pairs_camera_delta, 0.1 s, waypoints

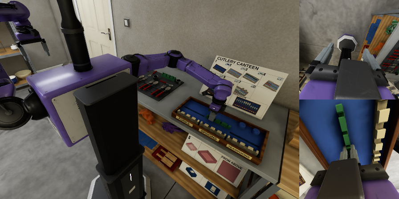R 371 110 855, -1 79 61, -66 45 -60, 11. L -627 -245 803, -3 80 60, 67 -43 60, 94. Base. Camera 1486, 3 -80 -60

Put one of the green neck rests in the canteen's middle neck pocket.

R: position x=+0 y=+2 z=+1 rotation rx=+0.2 ry=+0.0 rz=-0.2 grip=+10 | L: position x=+1 y=+0 z=-1 | base forward=-1 left=+0 turn_left=-0.1
